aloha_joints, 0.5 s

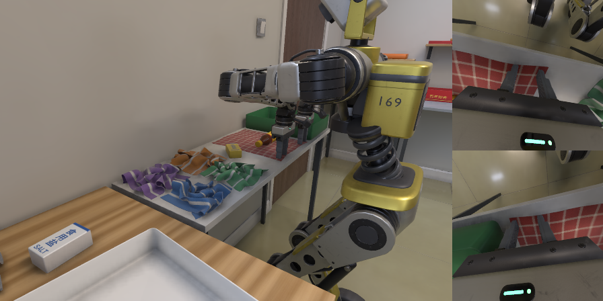R joints 96 85 -124 126 -107 67 -138, 295 -348 16, 0 0 -100, -4 100 0, 40. L joints 81 -13 -106 87 -98 75 -76, 291 -139 16, 0 0 -100, -4 100 0, 39. Torso joints 337. Base. Camera -150 805 413, 57 -75 -35, -79 -61 1
[1.416, -0.228, -1.858, 1.518, -1.711, 1.315, -1.320, 0.35, 1.672, 1.488, -2.171, 2.197, -1.875, 1.164, -2.407, 0.36, 0.337, 0.000, 0.000, 0.000]

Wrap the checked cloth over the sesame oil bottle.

[1.405, -0.231, -1.868, 1.507, -1.717, 1.307, -1.324, 0.35, 1.658, 1.477, -2.177, 2.186, -1.883, 1.146, -2.403, 0.36, 0.337, 0.000, 0.000, 0.000]
